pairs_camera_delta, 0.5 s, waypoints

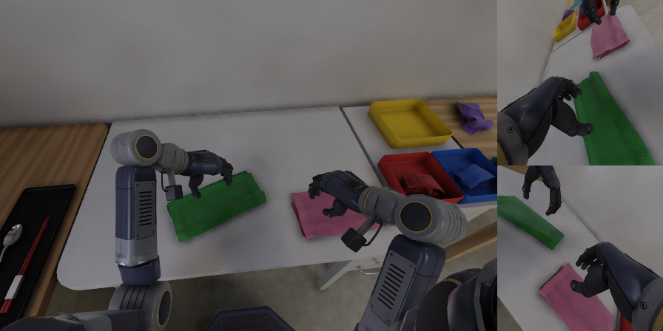R 173 89 559, -11 46 88, -48 -80 36, 32, tips 15 23 124, 21 70 125, 4 70 125, -13 71 122, -27 73 109. L -95 58 620, 3 61 79, -87 41 -28, 69, tips 15 -5 124, 21 -89 125, 4 -89 125, -13 -89 122, -28 -92 108. Base. Head -6 52. Camera 1370, 0 -62 -78

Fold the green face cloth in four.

R: position x=+6 y=+1 z=-1 rotation rx=-0.3 ry=+0.1 rz=-0.3 thumb thumb_x=+0 thumb_y=+0 thumb_z=+0 index index_x=+0 index_y=+0 index_z=+1 middle middle_x=+0 middle_y=+0 middle_z=+0 ring ring_x=+0 ring_y=+0 ring_z=+0 little little_x=+0 little_y=+0 little_z=+0 | L: position x=+3 y=-2 z=+4 rotation rx=-0.6 ry=+1.6 rz=+2.6 grip=+1 thumb thumb_x=+0 thumb_y=+0 thumb_z=+0 index index_x=+0 index_y=+0 index_z=+0 middle middle_x=+0 middle_y=+0 middle_z=+0 ring ring_x=+0 ring_y=+0 ring_z=+0 little little_x=+0 little_y=+0 little_z=+0 | base forward=+0 left=+0 turn_left=+0.0
